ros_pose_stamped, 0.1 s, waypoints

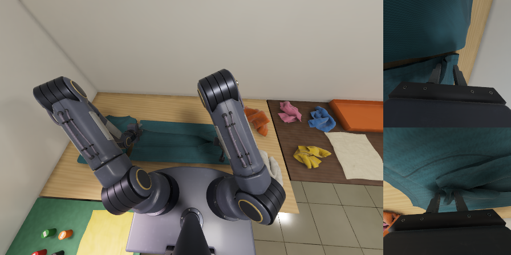R 372 -164 794, 44 -5 -90, 11 99 0, 35. L 443 365 795, 74 -1 -67, 67 0 74, 30. Base. Head 3 60. Camera 39 5 1544, 49 2 -87, 5 -100 0
right_pose: {position: {x: 0.3716, y: -0.1640, z: 0.7935}, orientation: {x: 0.056, y: 0.973, z: -0.013, w: 0.225}}
right_gripper: {position: 0.0352}
left_pose: {position: {x: 0.4433, y: 0.3653, z: 0.7948}, orientation: {x: 0.649, y: 0.643, z: 0.285, w: 0.291}}
left_gripper: {position: 0.0299}
base: {forward: 0.0000, left: 0.0000, turn_left: 0.000}
head: {pan: 0.051, tilt: 1.052}

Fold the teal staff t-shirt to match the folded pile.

right_pose: {position: {x: 0.3675, y: -0.1641, z: 0.7999}, orientation: {x: 0.056, y: 0.973, z: -0.013, w: 0.224}}
left_pose: {position: {x: 0.4323, y: 0.3649, z: 0.7964}, orientation: {x: 0.649, y: 0.644, z: 0.283, w: 0.290}}
base: {forward: 0.0003, left: -0.0004, turn_left: 0.000}
head: {pan: 0.054, tilt: 1.052}
